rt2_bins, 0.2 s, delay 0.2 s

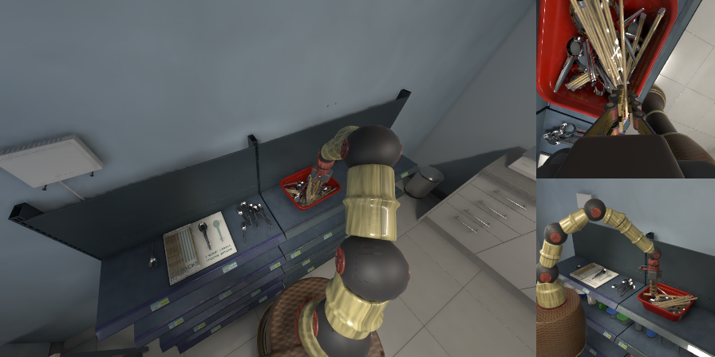R 599 -208 158, 0 0 -100, -73 -68 0, 5. Base. Camera 56 174 957, 65 -13 -75, -20 -98 0

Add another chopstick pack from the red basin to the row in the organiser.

0 131 129 130 128 128 173 254 128 128 128
